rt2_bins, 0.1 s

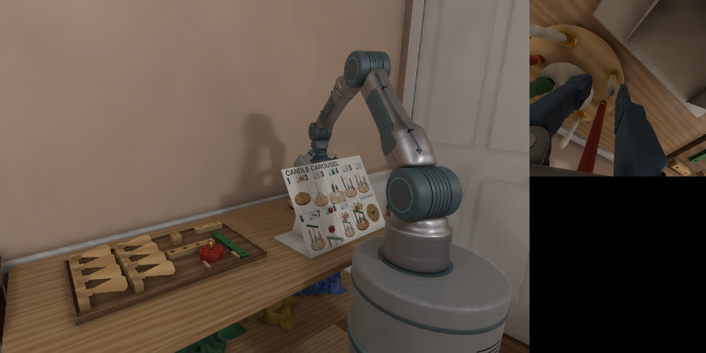R 597 -162 115, 0 0 -100, -51 86 0, 40. Base. Camera -388 686 507, 83 -49 -25, -51 -86 0

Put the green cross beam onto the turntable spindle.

0 128 142 134 129 130 121 140 128 128 128
